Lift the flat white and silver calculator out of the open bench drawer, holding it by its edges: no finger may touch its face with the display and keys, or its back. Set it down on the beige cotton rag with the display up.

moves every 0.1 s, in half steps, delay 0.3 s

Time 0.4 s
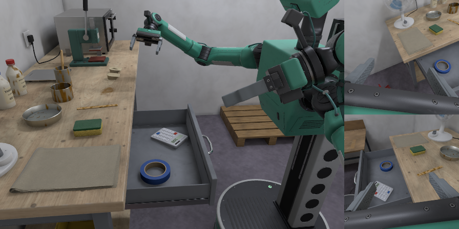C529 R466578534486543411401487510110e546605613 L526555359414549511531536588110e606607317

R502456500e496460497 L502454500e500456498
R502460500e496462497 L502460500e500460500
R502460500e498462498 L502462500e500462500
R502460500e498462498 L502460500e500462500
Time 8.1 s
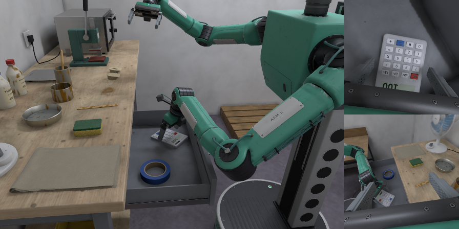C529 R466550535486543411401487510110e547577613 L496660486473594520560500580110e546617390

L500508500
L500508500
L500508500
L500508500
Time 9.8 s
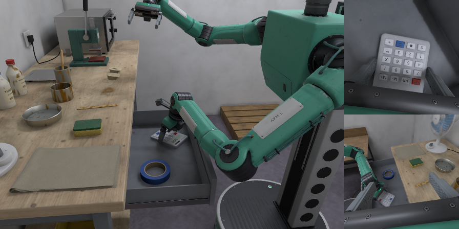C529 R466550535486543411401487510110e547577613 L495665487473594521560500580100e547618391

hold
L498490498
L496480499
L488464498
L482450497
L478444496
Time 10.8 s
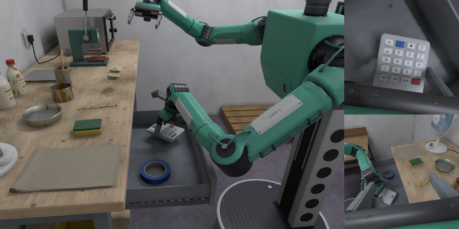C529 R466550535486543411401487510110e547577613 L490654487473594521560500580099e544614391

L500494498
hold
hold
L504488490
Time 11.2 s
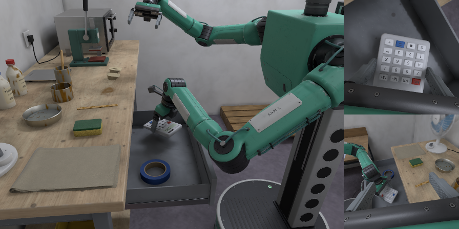C529 R466550535486543411401487510110e547577613 L487650486473594521560500580099e542612392

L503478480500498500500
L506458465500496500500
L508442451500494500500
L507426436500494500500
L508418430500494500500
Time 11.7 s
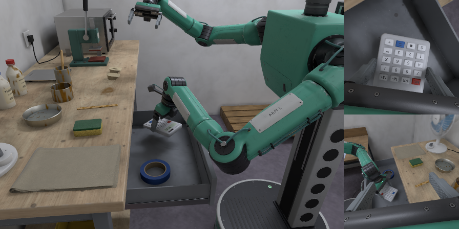C529 R466550535486543411401487510110e547577613 L488647484473594520559500581099e542611390

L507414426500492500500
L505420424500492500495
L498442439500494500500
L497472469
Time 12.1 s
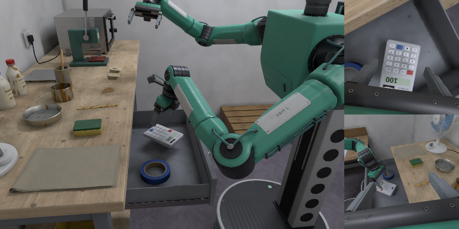C529 R466550534486543411401487509110e547577613 L489631470471594519555500583095e542605380

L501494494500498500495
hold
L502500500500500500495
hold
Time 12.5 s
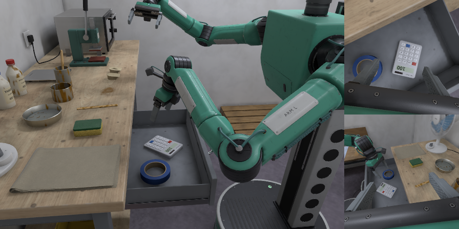C529 R466550534486543411401487510110e547577613 L488621460471594518552499585085e543600371

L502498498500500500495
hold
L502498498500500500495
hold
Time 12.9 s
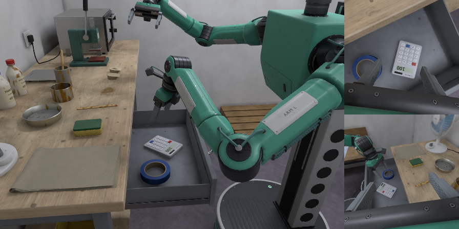C529 R466550535486543411401487510110e547577613 L488621460471594518552499586075e543600371

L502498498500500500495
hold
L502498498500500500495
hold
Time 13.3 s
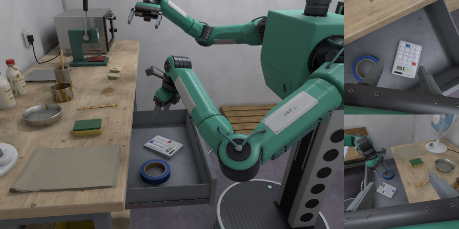C529 R466550535486543411401487510110e547577613 L488621461471594518552500586065e542600371

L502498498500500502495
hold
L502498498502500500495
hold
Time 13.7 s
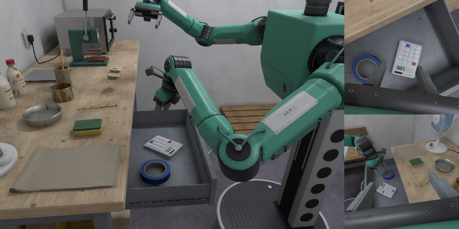C529 R466550535486543411401487510110e547577613 L488621461471594518552500586055e542600372

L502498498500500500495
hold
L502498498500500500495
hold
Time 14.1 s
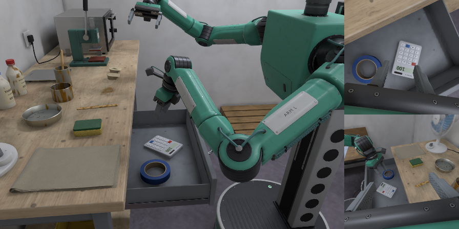C529 R466550535486543411401487510110e547577613 L488621461470594519552499586045e543600371

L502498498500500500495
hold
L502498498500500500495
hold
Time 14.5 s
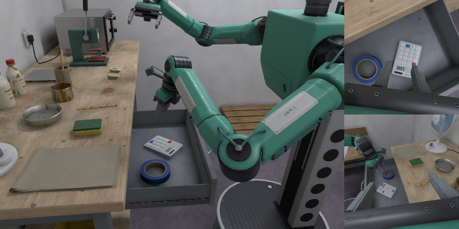C529 R466550535486543411401487510110e547577613 L489621461471594518552500586035e543600371

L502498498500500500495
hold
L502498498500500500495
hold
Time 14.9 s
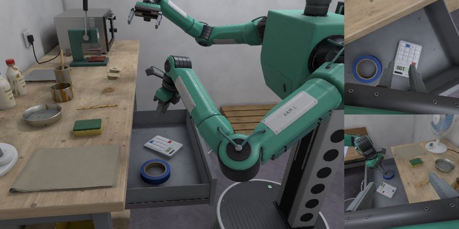C529 R466550535486543411401487510110e547577613 L489621461471594518552500586025e542600371

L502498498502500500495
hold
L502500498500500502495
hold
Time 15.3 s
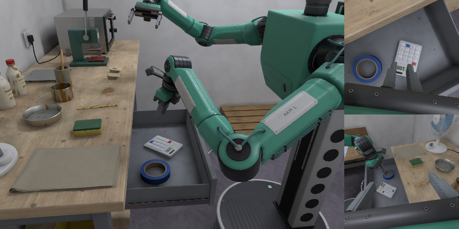C529 R466550535486543411401487510110e547577613 L489621461471594518552500586015e542600372

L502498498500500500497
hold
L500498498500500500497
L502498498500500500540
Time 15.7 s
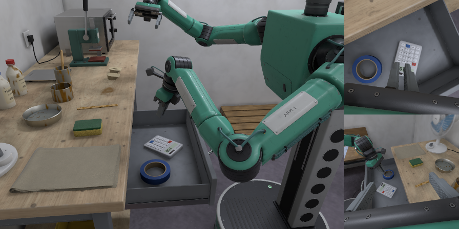C529 R466550535486543411401487510110e547577613 L489621461470594518552500586004e543600371

L502498498500500500540
L502498498500500500540
L502498498500500500540
L502498498500500500540
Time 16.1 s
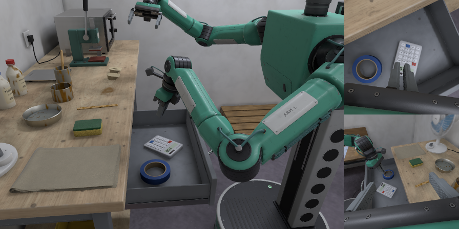C529 R466550535486543411401487510110e547577613 L489621461471594518552500586019e543600371

L502498498500500500540
L502498498500500500521
hold
L502504498
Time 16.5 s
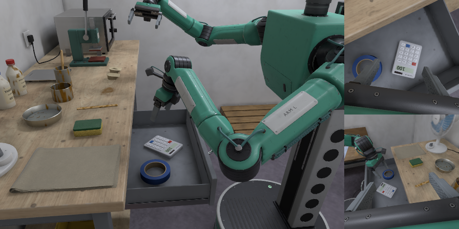C529 R466550535486543411401487510110e547577613 L488621461471594518552500586099e542600371

L506514501502502502500
L509534506
L513554508503504505500
L514568511503506505500
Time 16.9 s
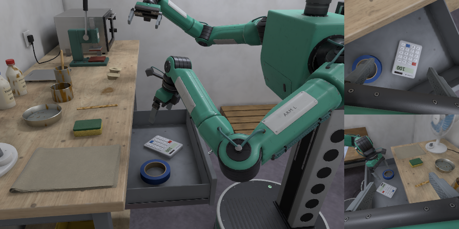C529 R466550535486543411401487510110e547577613 L489622461471594518552500586109e543600371

L516574511503506505500
L516572513503506507500
L516568513503506507500
L514556511503504505500
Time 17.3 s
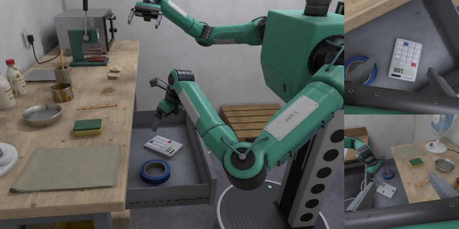C529 R466550535486543411401487510110e547577613 L491634463469593521555499584109e547606370

L509538506
L506522503502502502500
hold
hold
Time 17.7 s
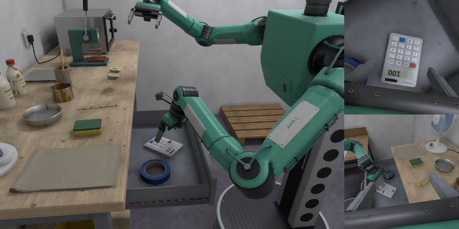C529 R466550535486543411401487510110e547577613 L494648466466591524558500582109e552613370

hold
hold
L500506500
L498516502
L495530505
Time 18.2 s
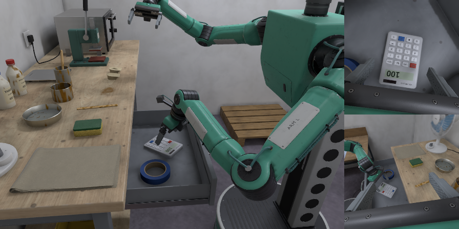C529 R466550535486543411401487510110e547577613 L494650466466591525558500581109e553614370

L493538507
L495534507
L497524504
L500510502500500500500
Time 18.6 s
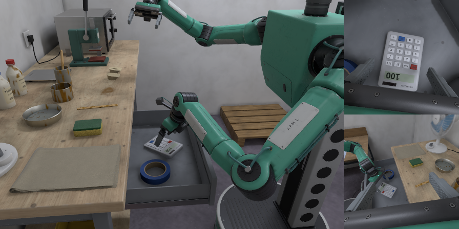C529 R466550535486543411401487510110e547577613 L493654467466591525558500581109e554615371

hold
hold
hold
L500500498
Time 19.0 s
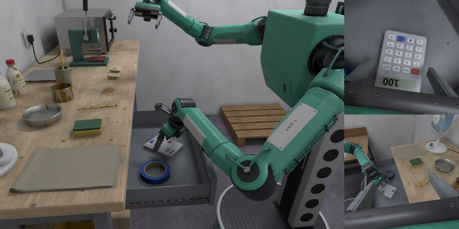C529 R466550535486543411401487510110e547577613 L492660468466591525558500581109e554617373

L498504498
L498506500
L500508502
L500508502
L500508500
